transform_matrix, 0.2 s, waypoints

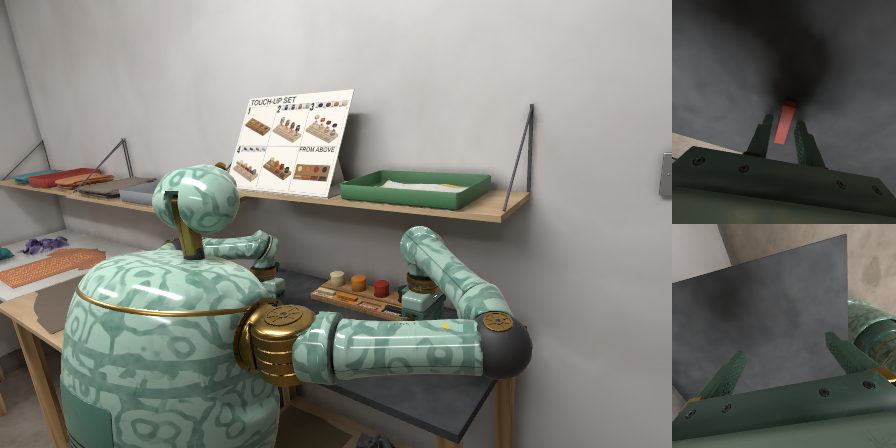R 443 -309 92, 0 0 -100, -100 0 0, 110. L 416 173 21, -15 -2 -99, 18 -98 -1, 31. Base. Camera -309 -704 613, 74 61 -28, 61 -79 -9
right matrix: 0.004 -1.000 0.002 0.443 -1.000 -0.004 0.001 -0.309 -0.001 -0.002 -1.000 0.092; gripper: 0.110
left matrix: 0.973 0.176 -0.147 0.416 0.175 -0.984 -0.018 0.173 -0.148 -0.008 -0.989 0.021; gripper: 0.031
base: 0.000 0.000 0.000

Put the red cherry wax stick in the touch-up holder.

right matrix: 0.004 -1.000 0.001 0.443 -1.000 -0.004 0.001 -0.309 -0.001 -0.001 -1.000 0.092
left matrix: 0.973 0.176 -0.146 0.417 0.175 -0.984 -0.018 0.173 -0.147 -0.008 -0.989 0.021; gripper: 0.008
